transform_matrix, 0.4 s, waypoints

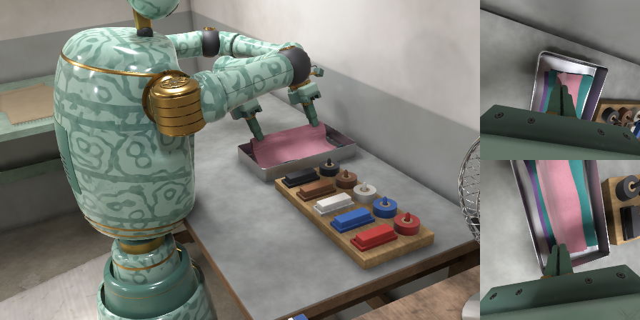R 399 52 78, 25 -29 -92, -1 -96 30, 2. L 588 52 76, 18 -30 -94, -1 -95 30, 2. Base. Camera -170 -1169 689, 34 82 -45, 91 -42 -8
right matrix: 0.967 -0.008 0.253 0.399 0.068 -0.955 -0.288 0.052 0.244 0.296 -0.923 0.078; gripper: 0.002
left matrix: 0.984 -0.014 0.179 0.588 0.041 -0.954 -0.298 0.052 0.175 0.300 -0.938 0.076; gripper: 0.002
base: 0.000 0.000 0.000

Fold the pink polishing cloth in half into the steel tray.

right matrix: 0.967 -0.006 0.253 0.399 0.041 -0.983 -0.181 0.023 0.250 0.186 -0.950 0.115
left matrix: 0.984 -0.014 0.179 0.587 0.019 -0.983 -0.185 0.022 0.178 0.185 -0.966 0.113
